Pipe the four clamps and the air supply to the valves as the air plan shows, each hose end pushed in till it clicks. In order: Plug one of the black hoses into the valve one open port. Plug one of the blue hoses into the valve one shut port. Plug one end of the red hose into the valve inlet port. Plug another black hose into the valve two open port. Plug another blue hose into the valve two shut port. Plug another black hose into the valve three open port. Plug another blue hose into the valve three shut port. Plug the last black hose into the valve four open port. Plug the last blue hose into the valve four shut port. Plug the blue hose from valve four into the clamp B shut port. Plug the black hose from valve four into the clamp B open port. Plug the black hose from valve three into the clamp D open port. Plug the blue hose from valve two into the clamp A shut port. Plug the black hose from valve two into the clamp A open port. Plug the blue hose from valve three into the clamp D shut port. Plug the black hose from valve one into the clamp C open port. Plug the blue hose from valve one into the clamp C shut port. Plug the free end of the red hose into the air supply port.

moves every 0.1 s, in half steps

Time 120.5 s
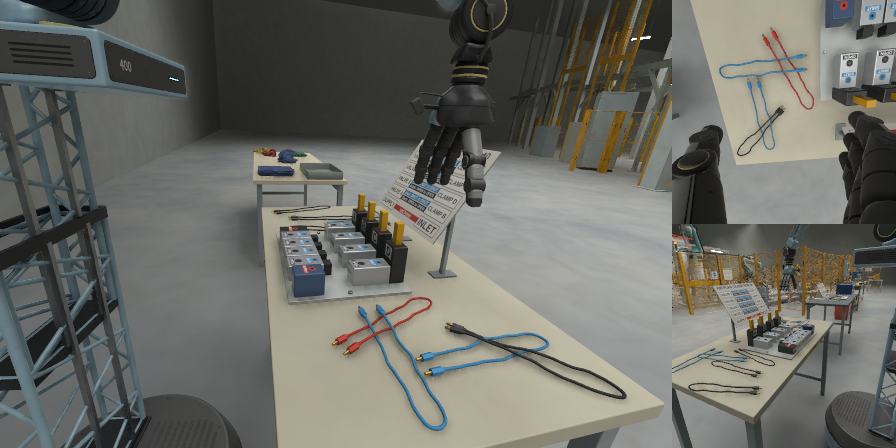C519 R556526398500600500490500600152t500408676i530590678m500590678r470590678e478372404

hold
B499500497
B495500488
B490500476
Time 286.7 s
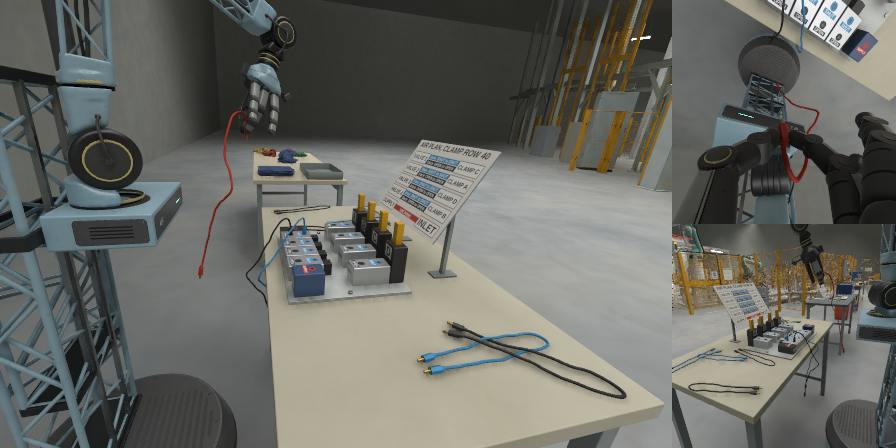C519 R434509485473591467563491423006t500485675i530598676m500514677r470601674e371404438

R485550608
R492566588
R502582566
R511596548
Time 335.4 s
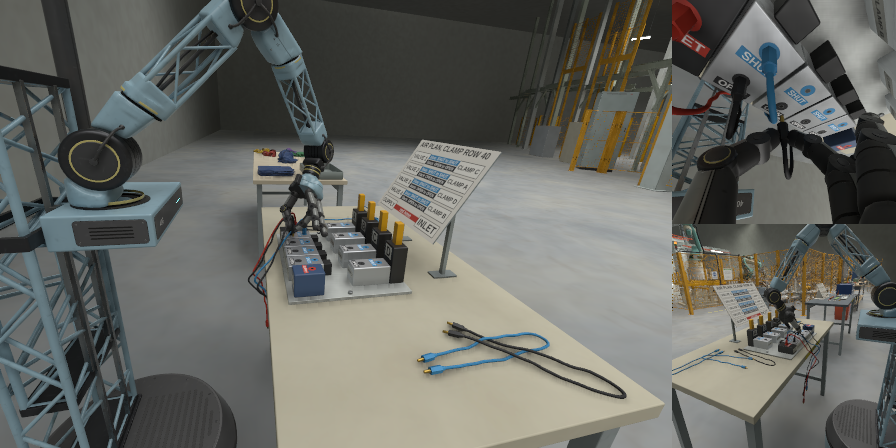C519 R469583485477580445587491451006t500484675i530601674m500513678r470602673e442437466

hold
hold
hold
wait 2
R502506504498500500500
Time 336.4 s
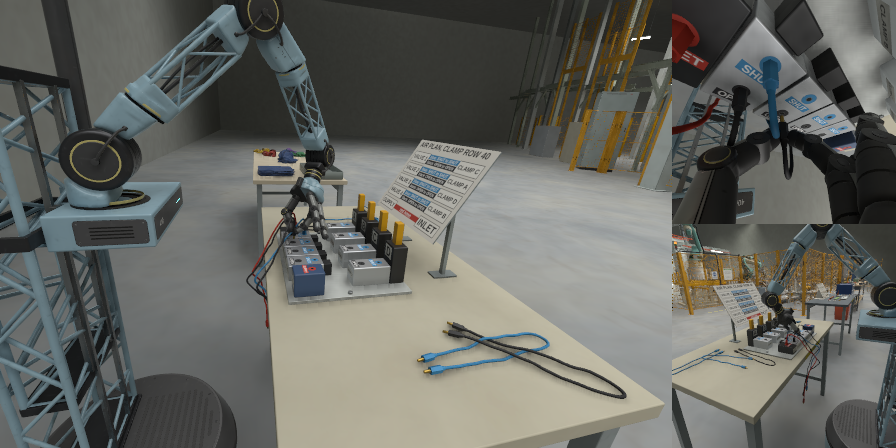C519 R470586487476577441587490452006t500484675i530601674m500513678r470602673e445441470

R498512494
R498510490
R498508490
R498506492498500498500
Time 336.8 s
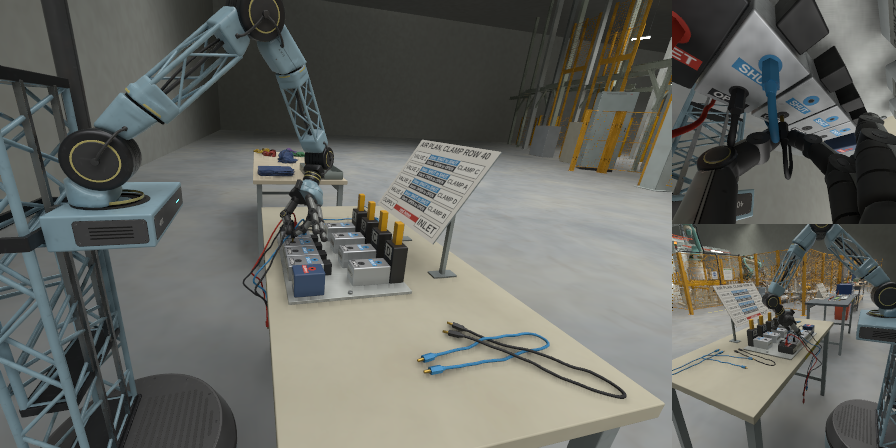C519 R469587485476577441587490452006t500484675i530601674m500513678r470602673e445441469

R498506494
R500508498
R502510500
R502512502
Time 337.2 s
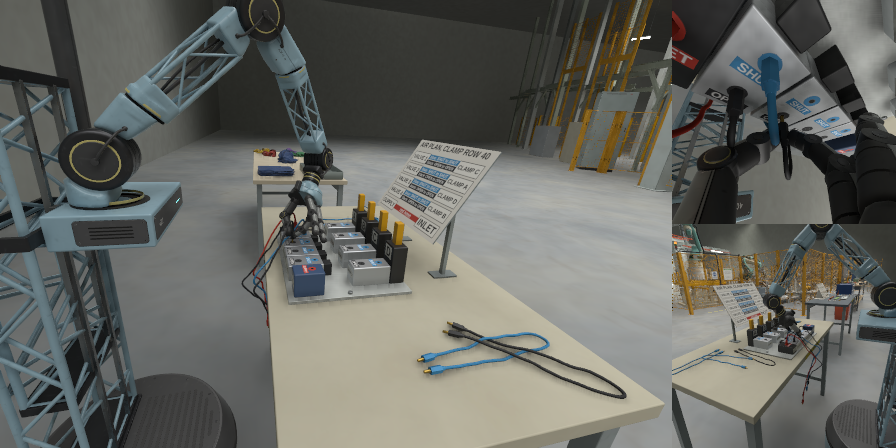C519 R469588485477577441587489452006t500484675i530601674m500513677r470602673e445442470

R502514504
hold
R502514502
hold
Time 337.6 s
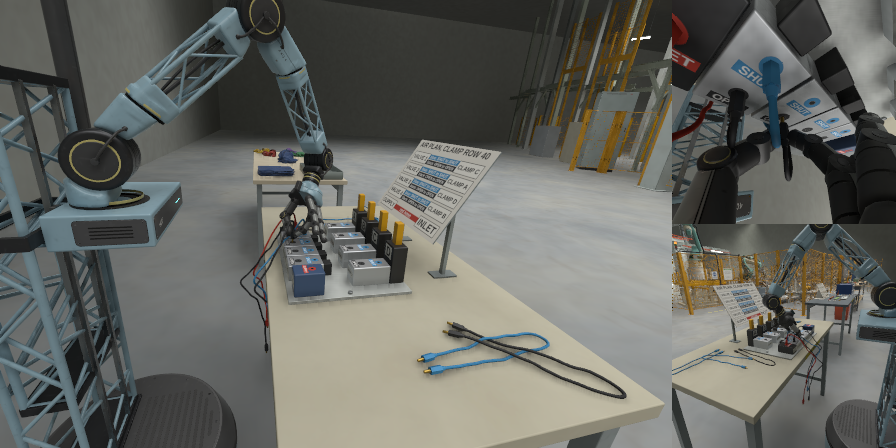C519 R469588485477577440587489453006t500484674i530601674m500513677r470602673e446442470

hold
hold
hold
hold
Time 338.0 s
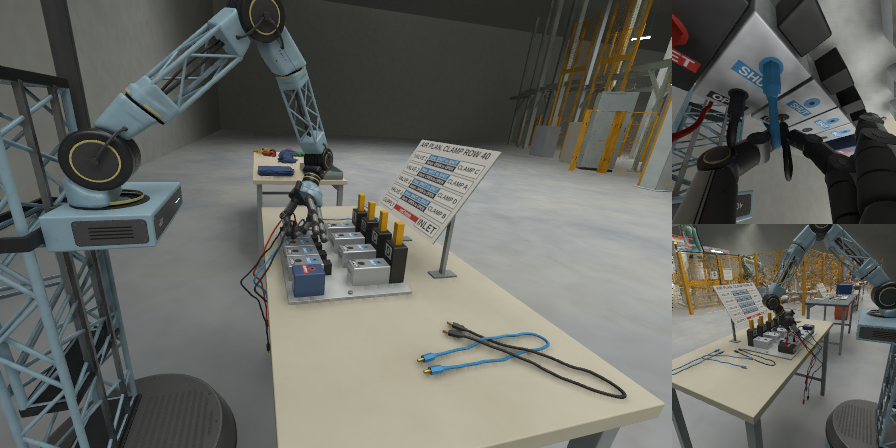C519 R469588485477577440587489453006t500484674i530601674m500513677r470602673e446442470

hold
hold
hold
hold
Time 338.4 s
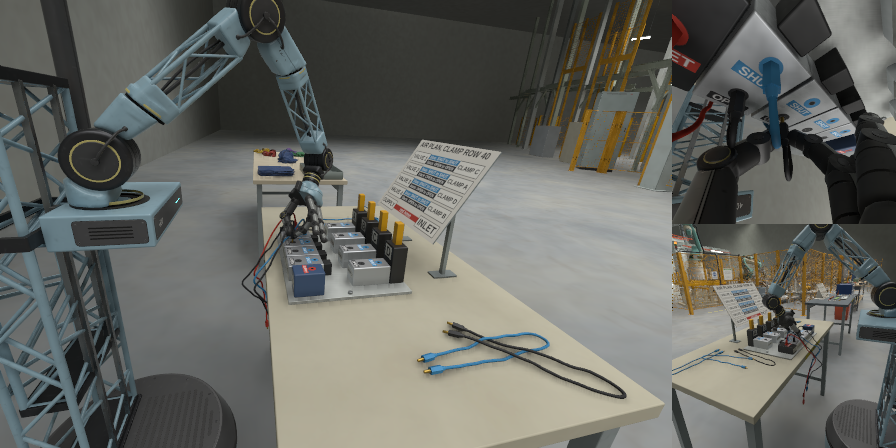C519 R469588485477577440587489453006t500484674i530601674m500513677r470602673e446442470

R502512500
R502506500
R502500500e504500494
R502492500
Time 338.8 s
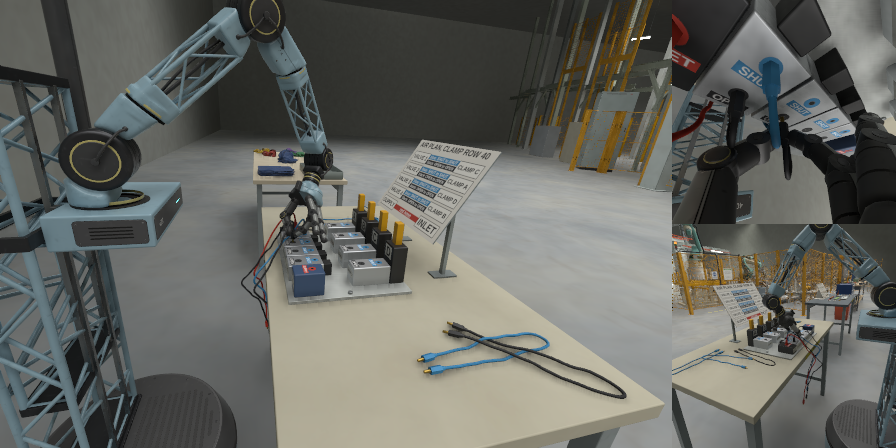C519 R469588485477577441587489453006t500484674i530601674m500513678r470602673e446442470

R502484500
R500484500
R500486500
R500492498
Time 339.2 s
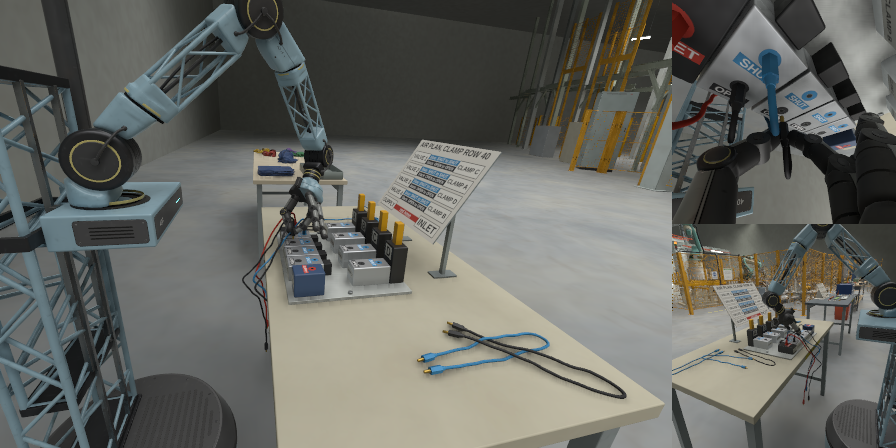C519 R469585485477577440587489452006t500484674i530601674m500513678r470602673e444440469

hold
hold
hold
R500498500
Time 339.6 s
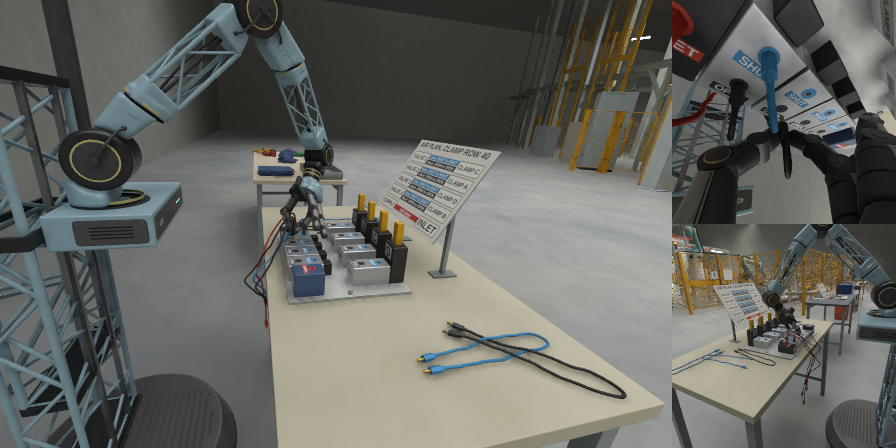C519 R469584485477577440587489452006t500484674i530601674m500513678r470602673e444440469

hold
R500500500
hold
hold
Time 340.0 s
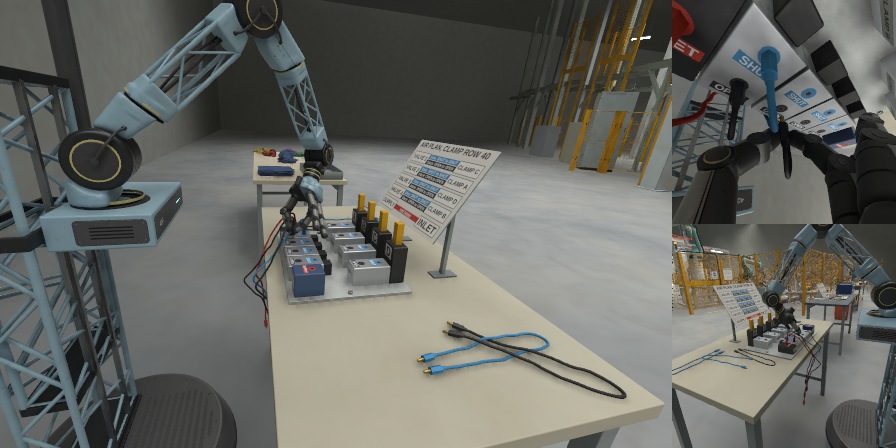C519 R469584485477577440587489452006t500484674i530601674m500513678r470602673e444440469

hold
hold
hold
hold
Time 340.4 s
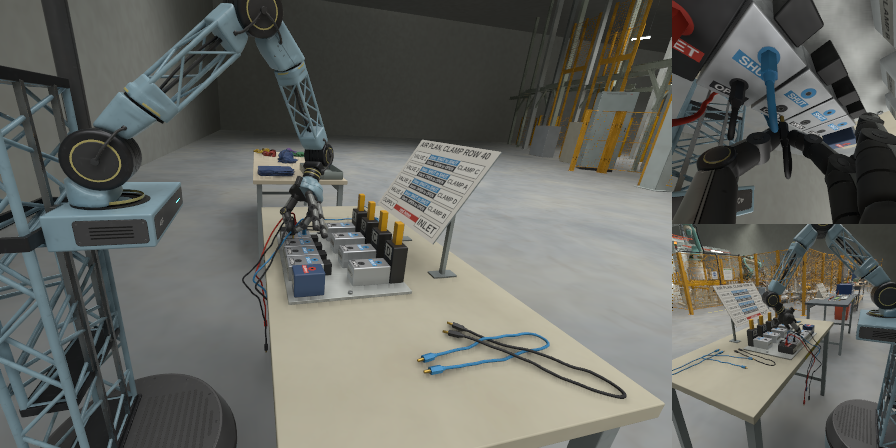C519 R469584485477577440587489452006t500484674i530601674m500513678r470602673e444440469

hold
hold
hold
hold
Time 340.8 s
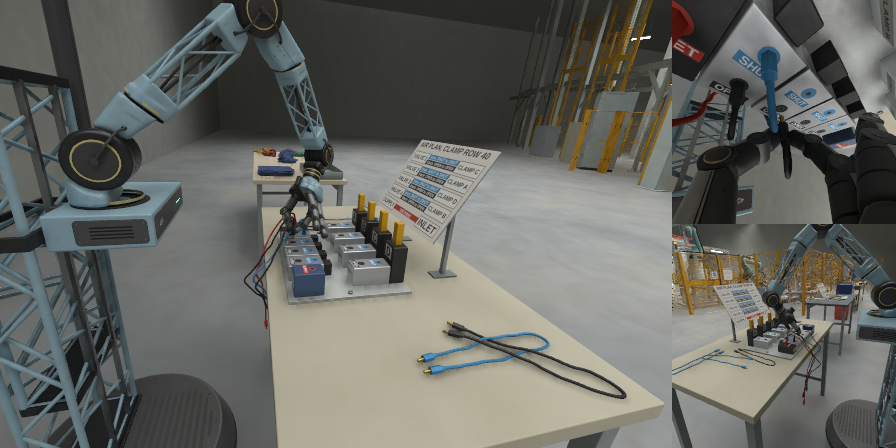C519 R469584485477577440587489452006t500484674i530601674m500513678r470602673e444440469

hold
hold
hold
R502504502
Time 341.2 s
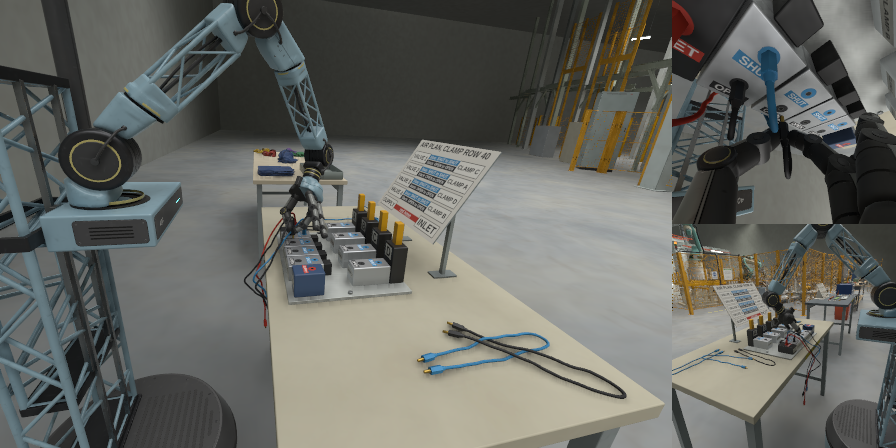C519 R469584485477577440587489452006t500484674i530601674m500513678r470602673e444440469

R504508506
R504510508
R502510506
R500510500
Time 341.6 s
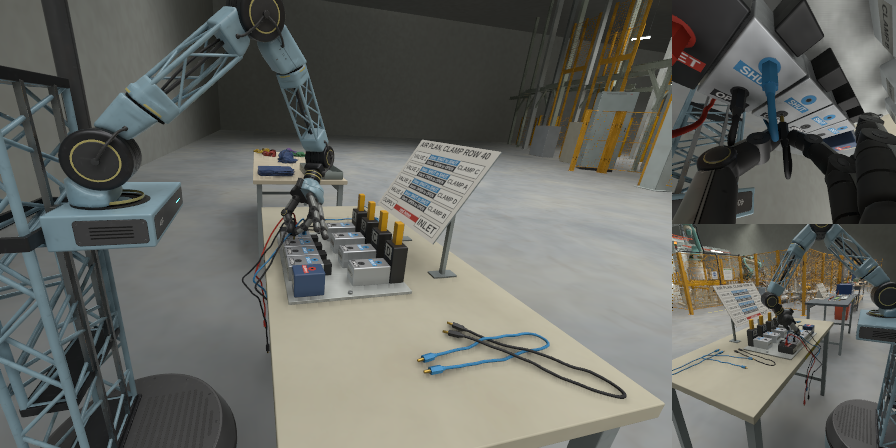C519 R470586486477577440587489452006t500484674i530601674m500513678r470602673e445442470

R498508494
R496508490
R496508490
R498506492
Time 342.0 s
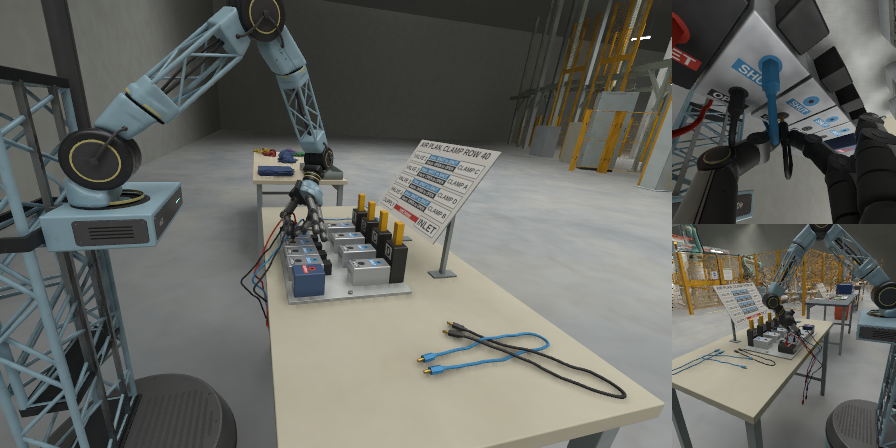C519 R469587485477577441587489452006t500484674i530601674m500513678r470602673e446442469

R498506494
R500508496
R500508498
R502510500
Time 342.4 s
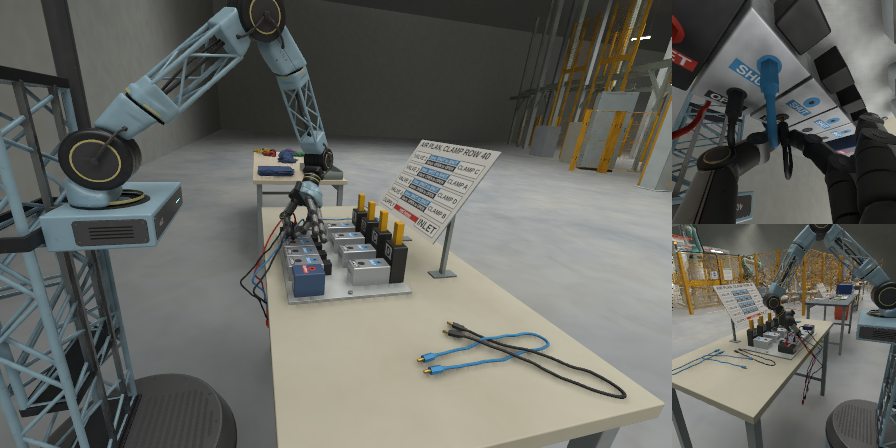C519 R469588485477577441587489452006t500484674i530601674m500513678r470602673e446442469

R502512502
R502512502
hold
hold
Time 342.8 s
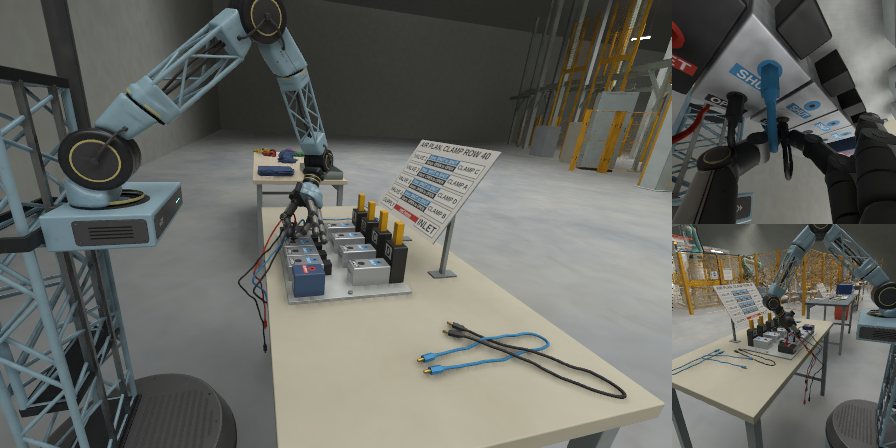C519 R469589485477577441587490452006t500484674i530601674m500513678r470602673e447443470

hold
hold
hold
hold
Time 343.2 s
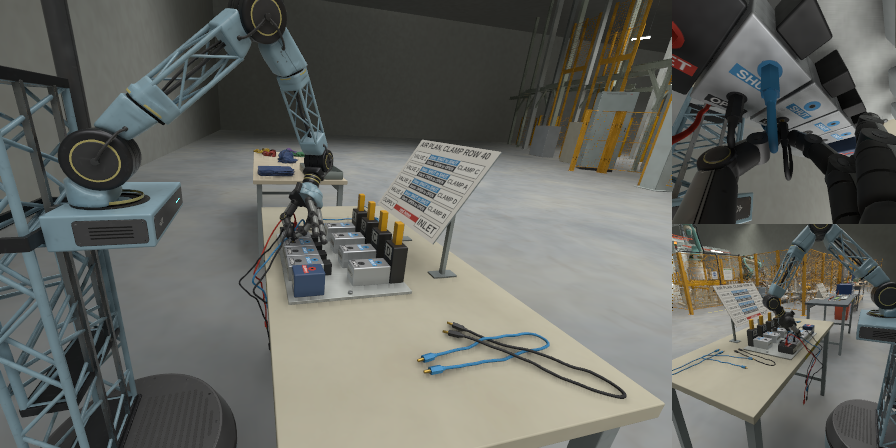C519 R469589485477577441587490452006t500484674i530601674m500513678r470602673e446443470

hold
hold
hold
hold
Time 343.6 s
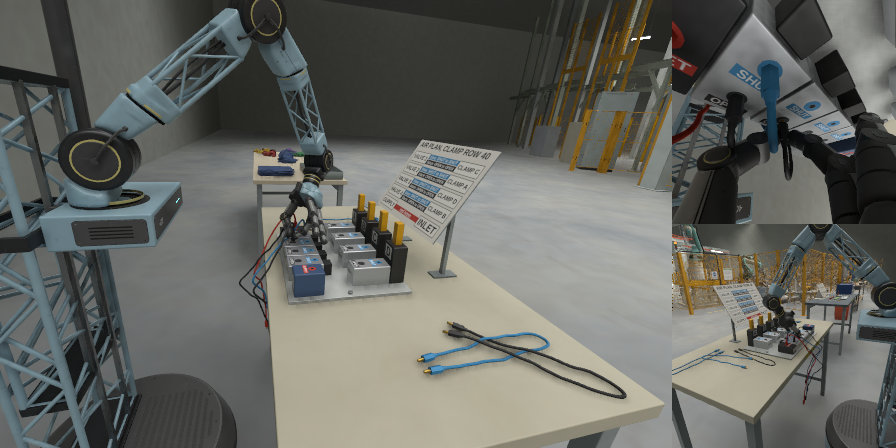C519 R469589485477577441587490452006t500484674i530601674m500513678r470602673e446443470

hold
hold
hold
R500512498
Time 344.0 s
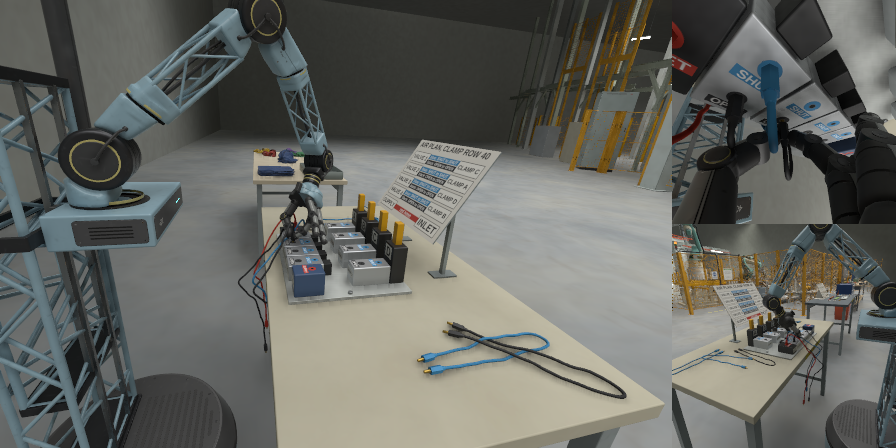C519 R469589485477577441587490452006t500484674i530601674m500513678r470602673e446443470

R498518496
R498522496
R498524496
R500524498
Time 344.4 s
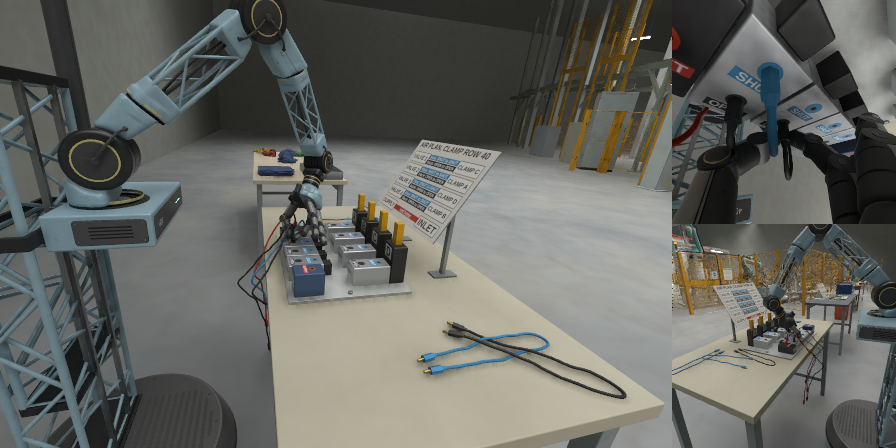C519 R469591485477577441587490452006t500484674i530601674m500513677r470602673e447443470

R500522498
hold
hold
hold
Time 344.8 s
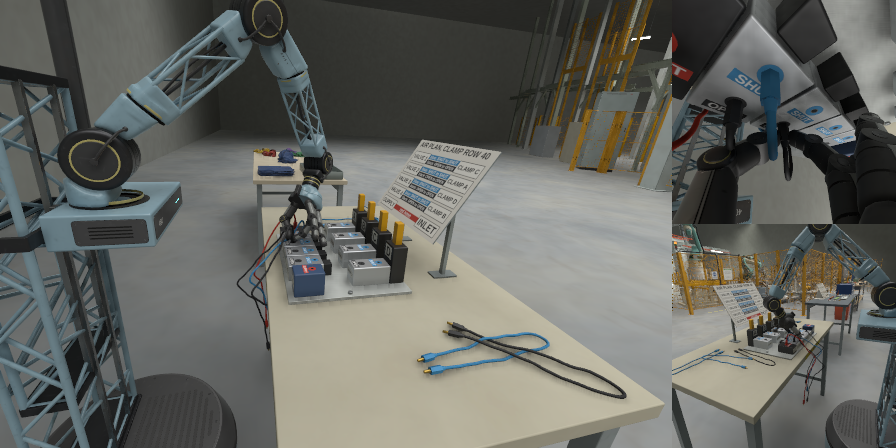C519 R469591485477577441587490452005t500485674i530601674m500513677r470602673e447444470

R500510498
R500502498
R500498498
R500496498
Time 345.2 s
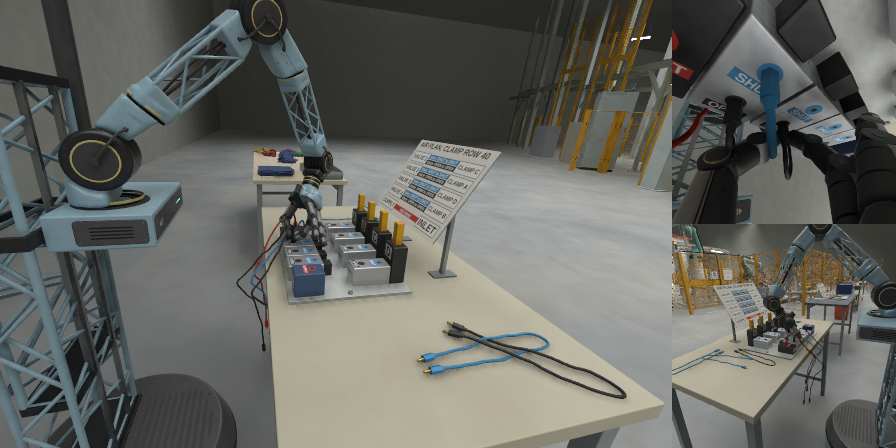C519 R469591485477578441587490452006t500484674i530601674m500513678r470602673e447443470

hold
hold
hold
hold
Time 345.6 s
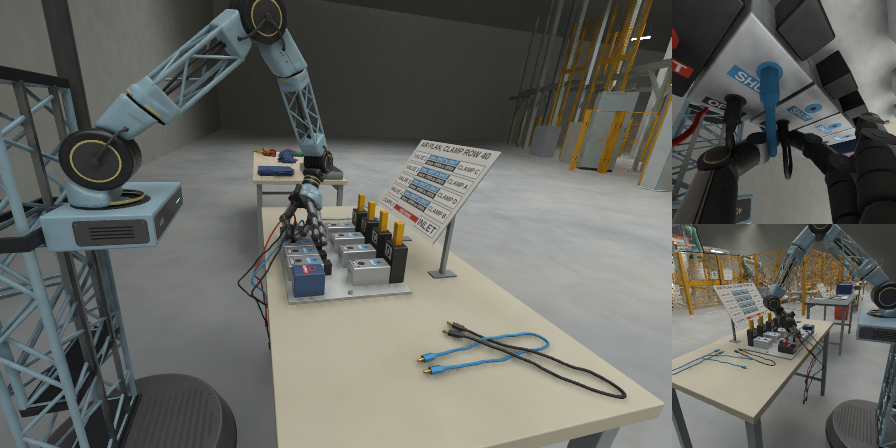C519 R469590484477577441587490452006t500484674i530601674m500513678r470602673e447443470

hold
R500498498
hold
hold
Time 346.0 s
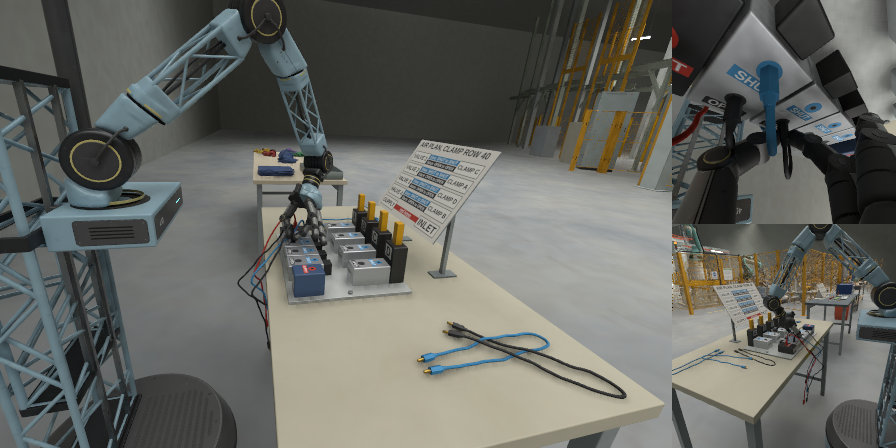C519 R469590484477577441587490452006t500484674i530601674m500513678r470602673e446443470

R500500498
hold
hold
R500504498
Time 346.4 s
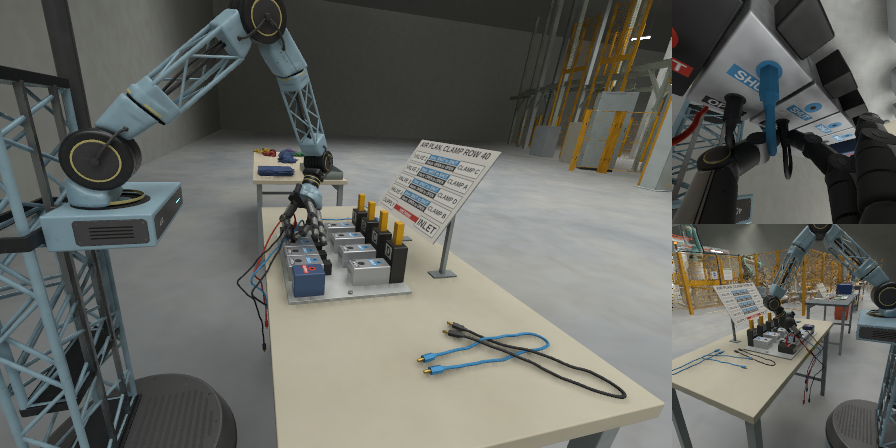C519 R469590484477577441587490452006t500484674i530601674m500513678r470602673e446443470

R500508498
R500512498
R500516498e512514502
R500520498e512516504
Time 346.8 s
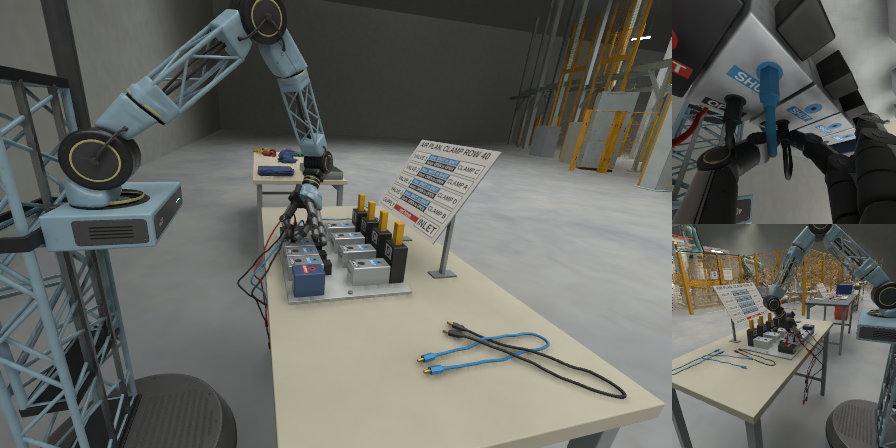C519 R469591485477577441587490452006t500484674i530601674m500513677r470602673e447443470

R500522498
hold
hold
hold
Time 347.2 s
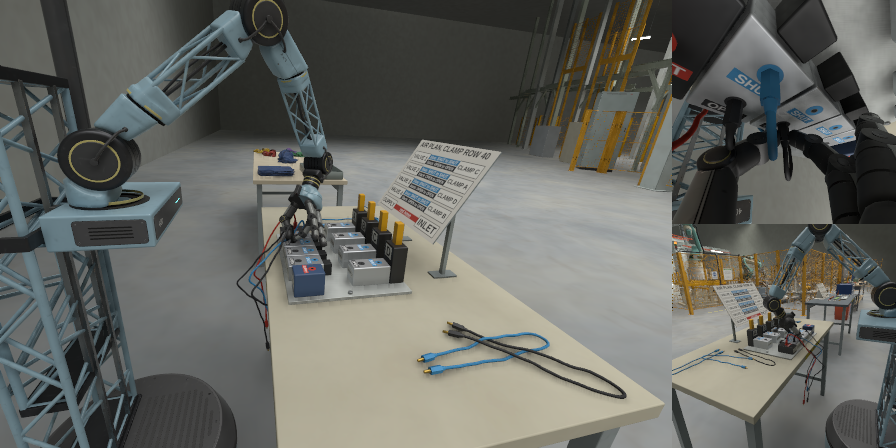C519 R469591485477577441587490452005t500485674i530601674m500513677r470602673e448444470

R500510496
R500504496
R500500496
R500498498
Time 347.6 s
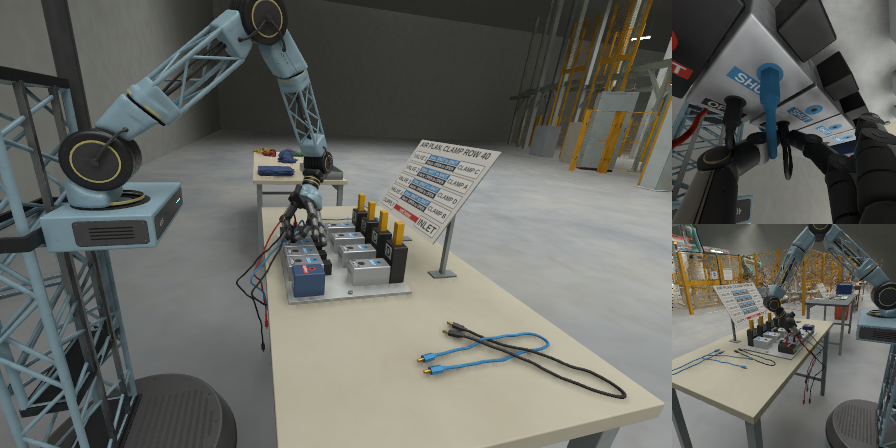C519 R469591484477578441587490452006t500484674i530601674m500513678r470602673e447443470

hold
hold
hold
hold
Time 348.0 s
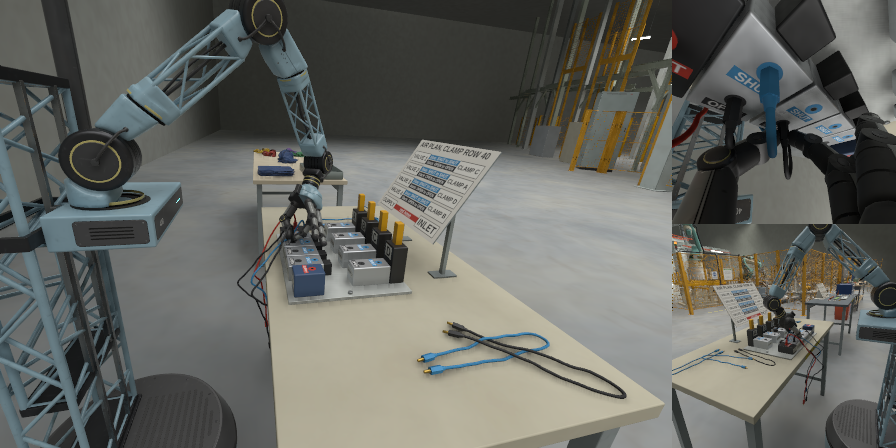C519 R469591484477577441587490452006t500484674i530601674m500513678r470602673e447443470

hold
R500500498498504500500t500529484r500499500
R500500498500504502500t500522489i500509495m500463478r500504497
R500500498500504504500t500506497i500518488m500487493r500513491
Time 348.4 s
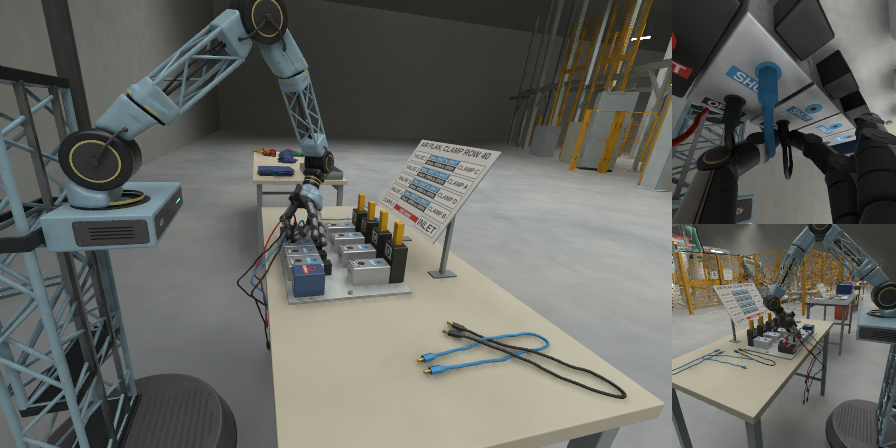C519 R469591484475578442587491451006t500484674i530603674m500513678r470602673e447443469

R500498498500504504500t500492501i500523483m500507500r500516489
R502490502t500490501i500516487m500511500r500516489
R504480506t500490502i500509492m500512501r500512491
R506464512t500492502m500507501r500507494
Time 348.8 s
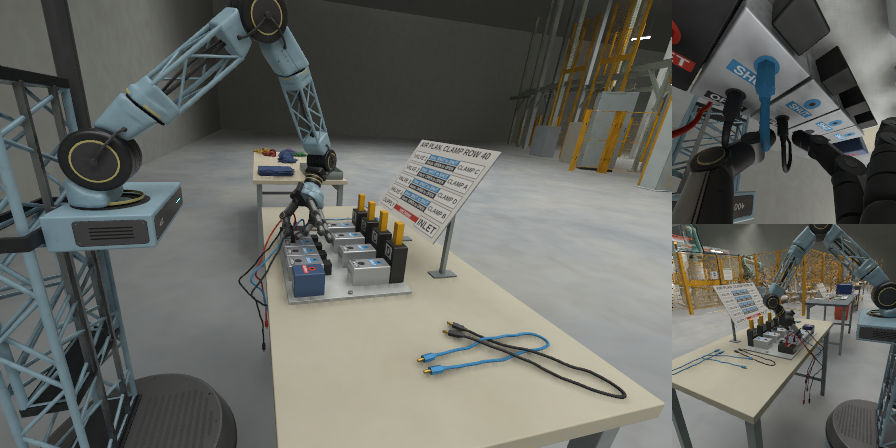C519 R469588484473578443586493449023t500476675i530620661m500522678r470622660e447442467

R506446520t500494501i500505496m500502500
R503428534498500498500t500498500m500499500r500501499e472472497
R497416546498498498500t500502500r500504496
R491408556496496496500
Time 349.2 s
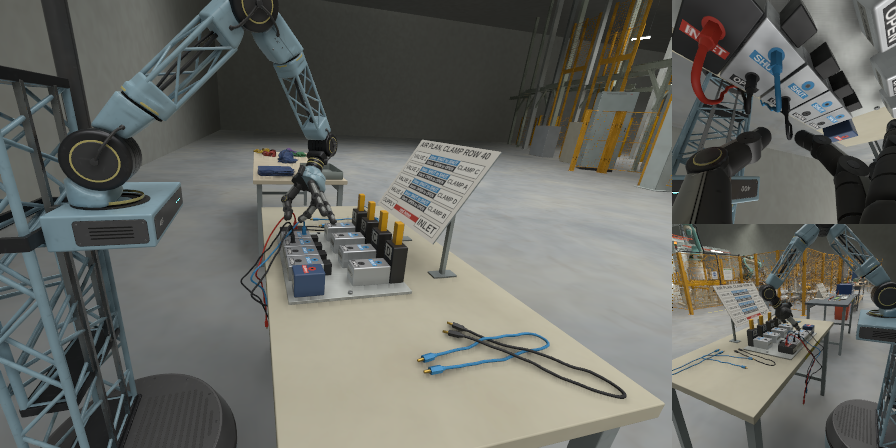C519 R470574491474578443586491450029t500472676i530624657m500524678r470622659e441436467

R479404563496496496500
R468406565496496498500
R463414557e460476507
R471434543e474484503
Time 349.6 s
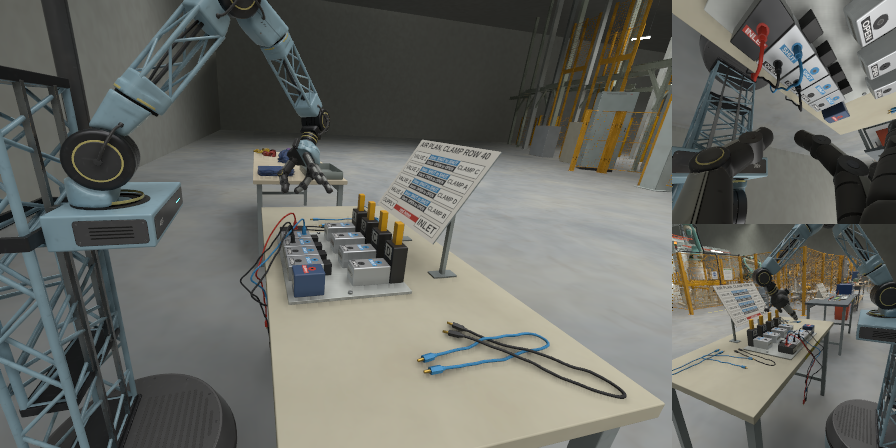C519 R465556503478577440587488453027t500474676i530625657m500524678r470622659e430429469

R481458526e486490500
R490480514500502502500
hold
hold
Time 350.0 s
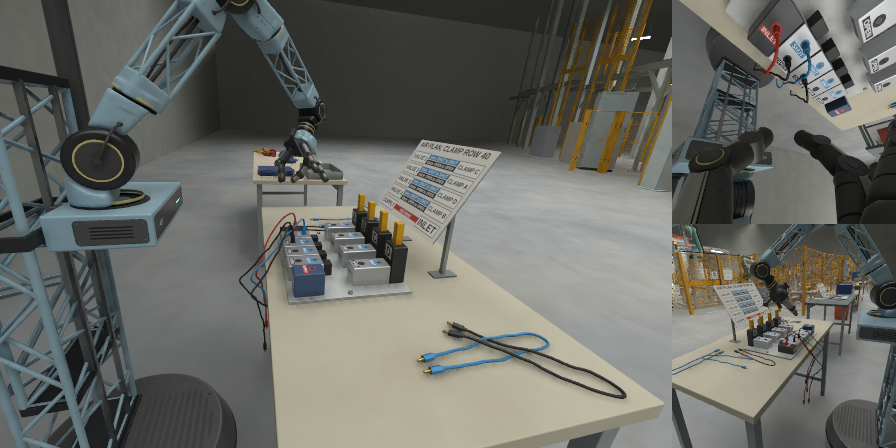C519 R461548508477577441587489452027t500474676i530625657m500524678r470622659e428428469

hold
hold
hold
hold
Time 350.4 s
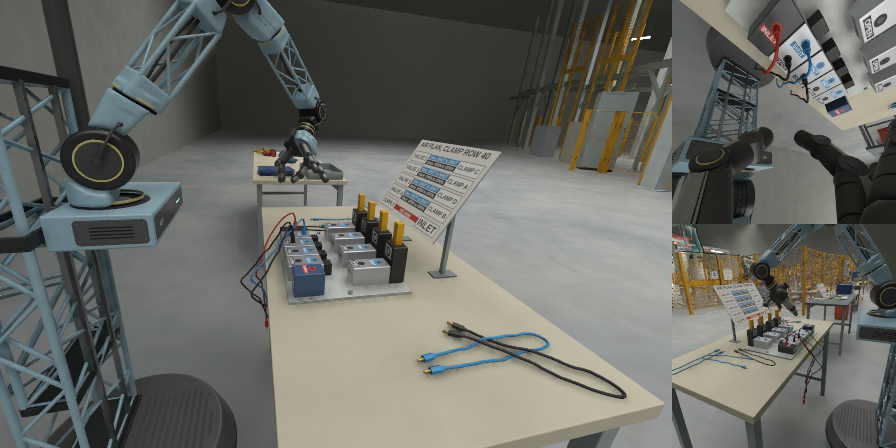C519 R461548508477577440587489452027t500474676i530625657m500524678r470622659e428428469

hold
hold
hold
hold
